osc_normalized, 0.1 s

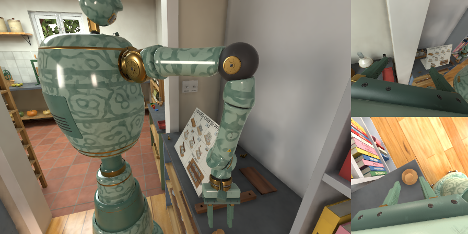R -15 -575 78, -27 -17 -95, -55 83 1, 50. L 464 301 571, 40 -80 -45, -91 -40 -10, 110. Base. Camera -392 -657 593, 77 51 -38, 55 -83 -1

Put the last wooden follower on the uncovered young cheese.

[-0.022, -0.018, -0.036, 0.000, 0.000, 0.000, 0.10, 0.000, 0.000, 0.000, 0.000, 0.000, 0.000, -1.00, 0.000, 0.000, 0.000]
